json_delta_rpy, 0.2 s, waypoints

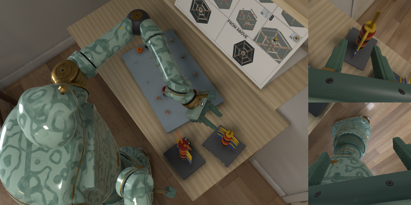R 282 -160 293, 0 0 -100, 0 -100 0, 110. L 549 70 221, 59 -40 -70, -55 -84 1, 43. Base. Camera 399 -243 1187, -6 40 -92, 99 -10 -11

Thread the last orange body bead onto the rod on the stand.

{"right": {"position": {"x": 0.1, "y": 0.4, "z": 0.0}, "rotation": {"roll": -0.1, "pitch": 0.0, "yaw": 0.0}}, "left": {"position": {"x": -29.4, "y": 53.4, "z": -16.6}, "rotation": {"roll": -0.1, "pitch": -0.7, "yaw": 0.0}}, "base": {"forward": -0.1, "left": 0.2, "turn_left": 0.0}}
